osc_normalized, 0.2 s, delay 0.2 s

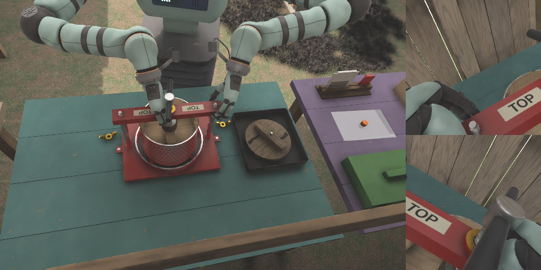R 503 5 159, -6 28 -96, 99 13 -3, 15, tips 13 24 102, 18 55 103, 4 48 104. L 479 133 185, 9 -42 -90, -97 -23 1, 39, tips 13 -9 105, 18 -61 106, 4 -61 106. Base. Camera 931 62 775, -52 6 -85, -5 99 10

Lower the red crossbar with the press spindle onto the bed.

[0.000, 0.000, 0.000, 0.000, 0.000, 0.000, -0.32, 0.000, -0.011, 0.001, 0.000, -0.003, 0.001, 0.000, 0.021, 0.003, 0.000, 0.000, 0.000, 0.000, 0.000, 0.000, -0.34, 0.000, -0.008, 0.000, 0.000, 0.000, 0.000, 0.000, 0.000, 0.000, 0.000, 0.000, 0.000]
